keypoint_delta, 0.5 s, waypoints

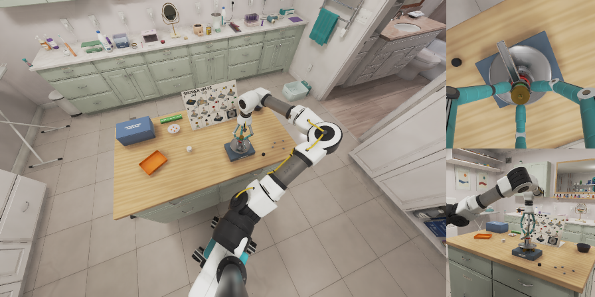R 117 781 569, 0 100 0, -83 0 56, 33, tips 0 -22 199, 20 12 200, -19 11 200. Base. Head -59 58. Camera 1838, 0 85 52, 100 0 0

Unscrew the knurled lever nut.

R501500500492500506508500496t500504500i495497500m504497500 B500501501
